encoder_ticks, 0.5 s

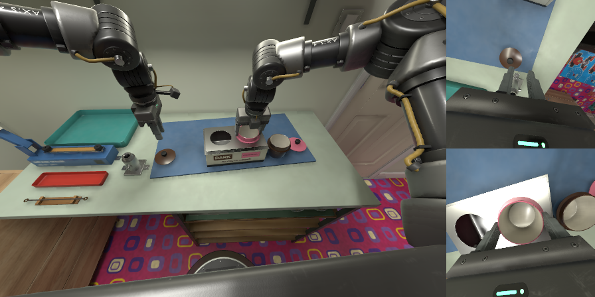R joints 115 19 -116 101 -67 8 -8, 571 -152 128, 21 0 -98, 0 -100 0, 85. L joints 124 20 -119 99 -69 29 -102, 534 178 186, 0 0 -100, -100 -3 0, 28. Torso joints 715. Camera 128 -7 539, 66 -6 -75, -9 -100 0
3357,2259,730,3197,1291,2140,1951,85,3457,2275,693,3177,1267,2374,889,28,715

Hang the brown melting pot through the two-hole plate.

3357,2258,730,3196,1291,2141,1951,104,3457,2276,693,3177,1267,2374,889,28,716
